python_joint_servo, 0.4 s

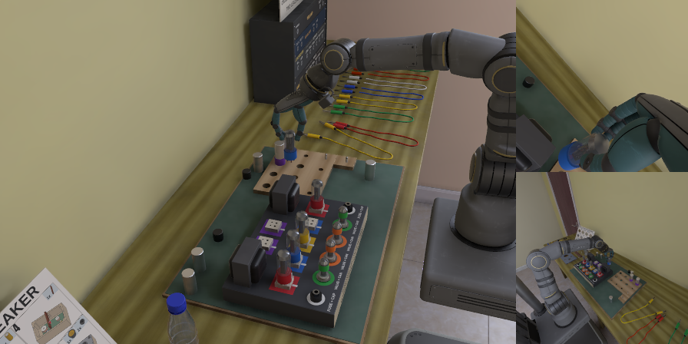R joints -94 14 -99 103 22 44 -13, 504 44 214, -1 0 -100, 100 3 -1, 21, tips 13 22 105, 18 55 106, 4 54 106. Torso joints 460. Base. Camera 194 988 781, 32 -77 -55, -94 -35 -5
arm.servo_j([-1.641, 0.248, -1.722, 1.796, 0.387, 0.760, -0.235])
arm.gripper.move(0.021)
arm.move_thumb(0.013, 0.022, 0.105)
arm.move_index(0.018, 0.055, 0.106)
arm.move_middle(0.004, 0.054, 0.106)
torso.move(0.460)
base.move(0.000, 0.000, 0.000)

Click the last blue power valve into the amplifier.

arm.servo_j([-1.805, 0.628, -1.897, 1.826, 0.461, 0.915, 0.210])
arm.gripper.move(0.006)
arm.move_thumb(0.014, 0.033, 0.102)
arm.move_index(0.017, 0.047, 0.103)
arm.move_middle(0.004, 0.050, 0.104)
